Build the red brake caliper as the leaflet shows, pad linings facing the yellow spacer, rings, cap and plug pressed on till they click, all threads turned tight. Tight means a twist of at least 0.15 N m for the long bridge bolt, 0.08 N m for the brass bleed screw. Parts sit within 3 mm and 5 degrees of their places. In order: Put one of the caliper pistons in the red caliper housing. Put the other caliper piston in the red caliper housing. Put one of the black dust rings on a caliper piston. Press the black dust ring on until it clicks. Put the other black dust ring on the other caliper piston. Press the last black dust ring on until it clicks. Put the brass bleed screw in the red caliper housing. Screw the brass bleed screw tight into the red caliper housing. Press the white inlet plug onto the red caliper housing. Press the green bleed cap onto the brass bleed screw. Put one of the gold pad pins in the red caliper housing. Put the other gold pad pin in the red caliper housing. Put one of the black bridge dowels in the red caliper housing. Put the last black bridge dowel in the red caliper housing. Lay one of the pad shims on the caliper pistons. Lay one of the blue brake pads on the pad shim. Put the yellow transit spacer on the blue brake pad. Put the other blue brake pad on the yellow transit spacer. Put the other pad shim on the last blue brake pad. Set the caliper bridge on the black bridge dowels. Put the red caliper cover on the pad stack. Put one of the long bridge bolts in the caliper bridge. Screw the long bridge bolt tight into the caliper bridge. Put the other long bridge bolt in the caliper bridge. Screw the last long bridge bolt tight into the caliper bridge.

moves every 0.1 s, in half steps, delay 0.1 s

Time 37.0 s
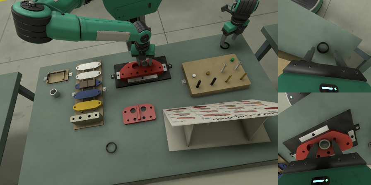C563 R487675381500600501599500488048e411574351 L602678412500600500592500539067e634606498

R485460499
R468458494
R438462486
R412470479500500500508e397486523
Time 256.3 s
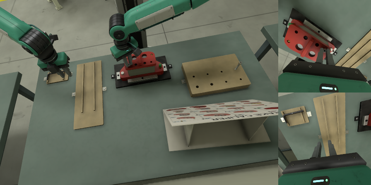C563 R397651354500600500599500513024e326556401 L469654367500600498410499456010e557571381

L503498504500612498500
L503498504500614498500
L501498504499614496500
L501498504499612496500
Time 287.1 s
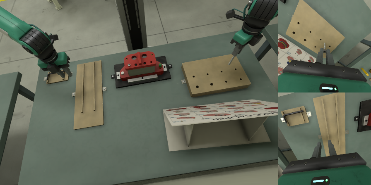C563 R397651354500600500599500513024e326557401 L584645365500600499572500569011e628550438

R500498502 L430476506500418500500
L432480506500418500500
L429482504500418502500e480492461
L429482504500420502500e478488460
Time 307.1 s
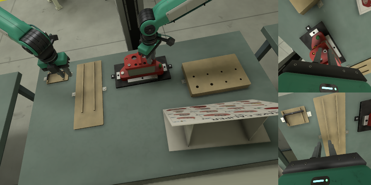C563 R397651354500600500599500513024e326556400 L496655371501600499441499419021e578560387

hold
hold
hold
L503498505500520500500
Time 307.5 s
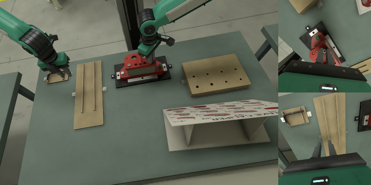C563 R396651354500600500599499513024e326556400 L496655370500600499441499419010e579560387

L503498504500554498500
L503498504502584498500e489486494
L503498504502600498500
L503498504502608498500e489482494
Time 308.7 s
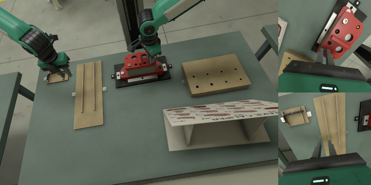C563 R397651354500600500599499513024e326557401 L496655370501600499462501592010e574551385

L503498504502612498500
L503498504502612498500e487488497
L503498504502612498500
L503498504502612498500
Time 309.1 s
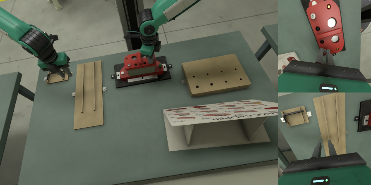C563 R397651354500600500599500513024e326556401 L496655370501600499543501590010e572548385

L503498504502612498500e493490497
L503498504500610498500
L503498504500612498500
L503498504502612498500
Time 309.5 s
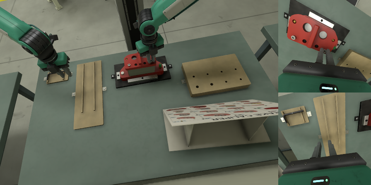C563 R397651354500600500599500513024e326556401 L496655370501600498596500528010e571546384

L503498504502610498500e485490497
L503498504502610498500
L503498504500612498500
L503498504500606498500
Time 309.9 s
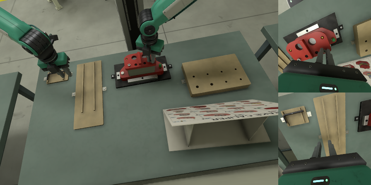C563 R396651354501600500599499513024e326557401 L496655370500600499586499448010e570544384

L503498504500596498500e487492497
L503498504500568498500
L503498504500532498500
hold
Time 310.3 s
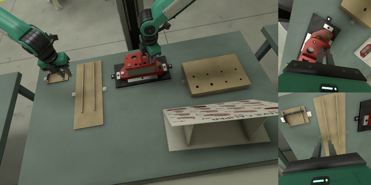C563 R396651354500600500599500513024e326556401 L496655370500600499541499409010e569543384

hold
L503498504500498498511
hold
hold
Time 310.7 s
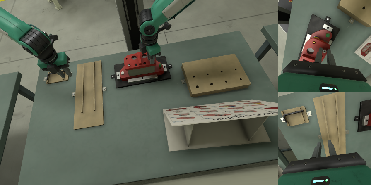C563 R397651354500600500599500513024e326556401 L497655370501600499540498408021e568543384

hold
L500498502500494500500
L500498502500464500500
L500498502498432502500
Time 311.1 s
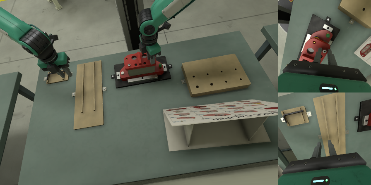C563 R397651354500600500599499513024e326556401 L496655370501600499550498413021e568543384

L503500504498408502500
L503500504498394502500e506508501
L500498502500390502500
L500498502500390502500
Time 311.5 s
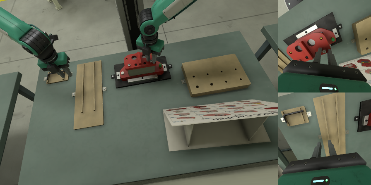C563 R397651354500600500599500513024e326556401 L497655371501600498592499461021e569544384

L501500504498388500500e502508500
L501498504498388500500
L500498502498388502500
L502498502498388502500e504510501
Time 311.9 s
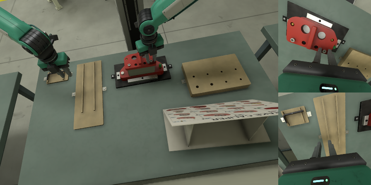C563 R396651354500600500599499513024e326556401 L496655371501600499591499542021e570546384

L502498502498388502500
L500498502498388502500
L503500504500388502500e504514501
L503500504500390502500
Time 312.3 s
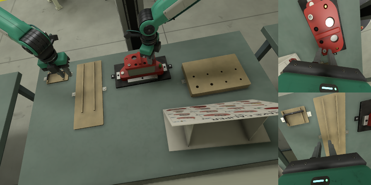C563 R397651354500600500599499513024e326557401 L496655370501600499529501596021e572548385

L500498502498390500500
L500498502498390500500
L500498502498388502500e504510501
L503500504498388502500
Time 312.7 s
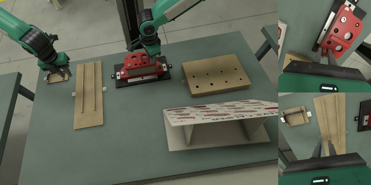C563 R397651354500600500599499513024e326556401 L496655370501600499440501580021e574551385

L503500504498388500500
L503498504498390500500
L500498502498390502500e507514503
L500500502498388502500
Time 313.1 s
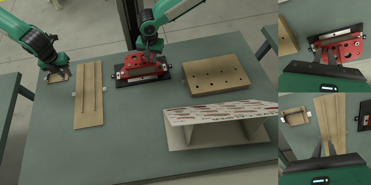C563 R397651354500600500599500513024e326556401 L497655371501600499402501519021e576554386

L500498502500390502500
L500498502500390502500e505520503
L503500504498398500500
L503498504498416500500
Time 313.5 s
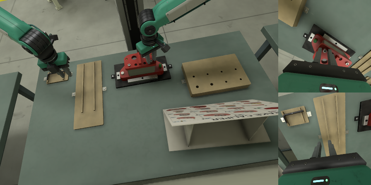C563 R397651354500600500599500513024e326556401 L496655370501600499419500441021e578558387

L500498502500450500500
L500498502500482500500
hold
hold
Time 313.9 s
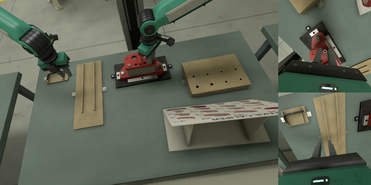C563 R397651354500600500599500513024e326556400 L496655371501600499441500419021e578560387

L502498502500502500478
hold
hold
hold
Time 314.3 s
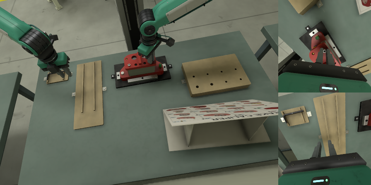C563 R396651354500600500599499513024e326556400 L496655370501600499440499420010e578560387

L503500505500504500500
L503500505500534500500e491490496
L503500505500570500500
L503500505500594498500
L503500505502606498500
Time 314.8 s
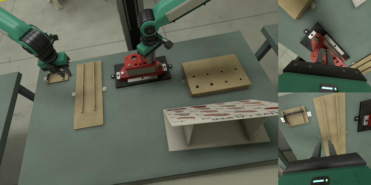C563 R396651354500600500599499513024e326556401 L496655370500600499422499438010e578558387

L503500505502610498500e486484493
L503500505502612498500
L503500505502612498500
L503500505502614498500e487482495
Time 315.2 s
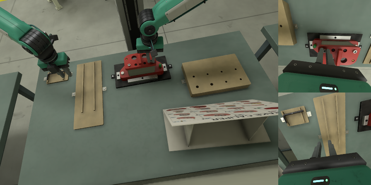C563 R397651354500600500599500513024e326556401 L496655370500600499401501513010e576555386

L503500505502612498500
L503500505502612498500
L503500505500612498500
L503500505500614498500
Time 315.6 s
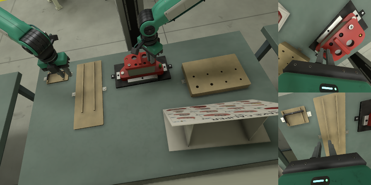C563 R396651354500600500599499513024e326556401 L496655370501600499443501582010e574551385

L503500505502614498500e489486496
L503500504502614498500
L503500504502614498500
L503500504502612498500e489488496
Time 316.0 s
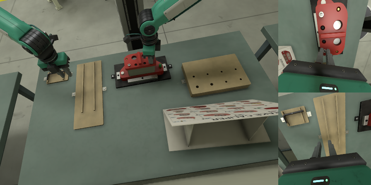C563 R396651354500600500599500513024e326556401 L496655370500600499524501597010e572549385

L503498504500610498500
L503498504500612498500
L503498504502612498500
L503498504501612496500e487490497
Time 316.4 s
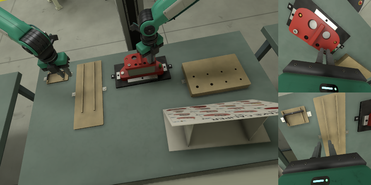C563 R396651354500600500599500513024e326556400 L496655370500600498588500548010e571547384

L503498504500610498500
L503498504500610498500
L503498504502612498500e491492498
L503498504502610498500
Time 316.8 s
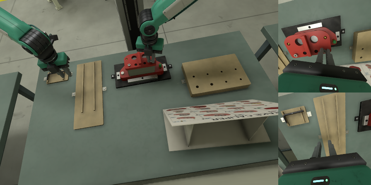C563 R396651354501600500599499513024e326556401 L496655370500600498594499467010e570545384

L503500504500602498500
L503498504500586498500
L503498504500550498500e491494498
L503498504500516498500
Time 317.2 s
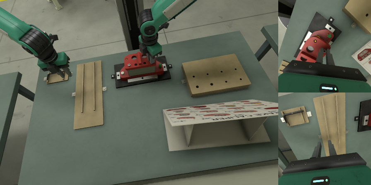C563 R397651354500600500599499513024e326556401 L496655370500600499547499412010e569544384

hold
hold
L503498504500500500511
hold
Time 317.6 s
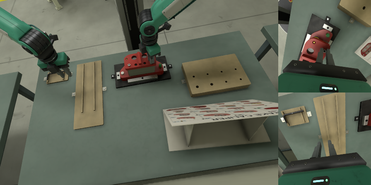C563 R396651354500600500599499513024e326556401 L496655370501600499540499408010e568543384

hold
hold
L500500502500494500500
L500500502500464500500
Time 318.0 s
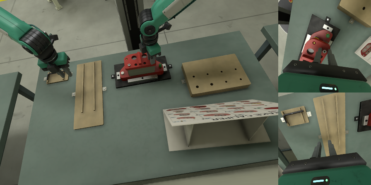C563 R397651354500600500599500513024e326556401 L497655371501600499540499408021e568543384

L500498502498430500500
L500498502498406500500e502504500
L503498504498394502500
L503498504498390502500
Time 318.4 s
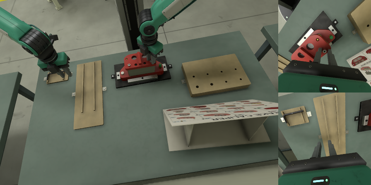C563 R397651354500600500599500513024e326556401 L496655371501600499576498435021e569544384

L502498502500388502500e506510501
L500500502500390502500
L500500502498388500500
L501500504498388500500e502510500
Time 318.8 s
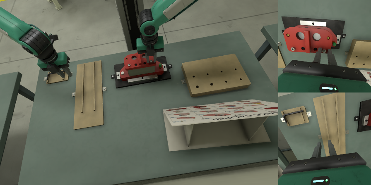C563 R397651354500600500599500513024e326556400 L497655370501600499599499512021e570545384

L501498504498390502500
L501498504498388502500
L502498502498388502500e509512502
L502498502498390502500
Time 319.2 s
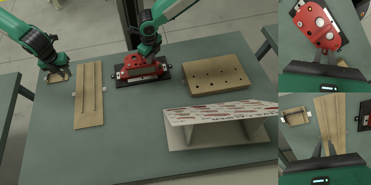C563 R397651354500600500599500513024e326556400 L496655371501600499548500587021e572548385

L500498502498388502500e504508501
L501500504500388502500
L501498504500390500500
L502498502498388500500e504512501
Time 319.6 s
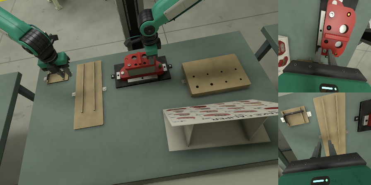C563 R396651354500600500599499513024e326556401 L497655371501600499467501594021e573551385

L500498502498390502500
L500500502498388502500
L503500504498388500500e509516502
L502498502498388500500
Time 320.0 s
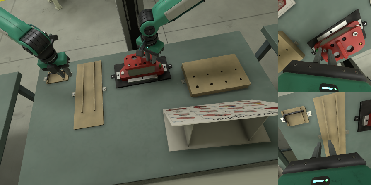C563 R397651354500600500599499513024e326556401 L496655370501600499408501539021e575554386

L500498502498390502500e507516503
L501500504498388502500
L500498502500390502500
L502498502500400500500e507514503
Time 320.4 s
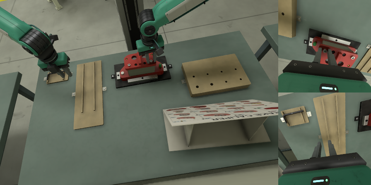C563 R397651354500600500599500513024e326557401 L496655371501600499405500468021e577557386

L503500504500414500500
L501498504498450500500
hold
L500498502500498500500
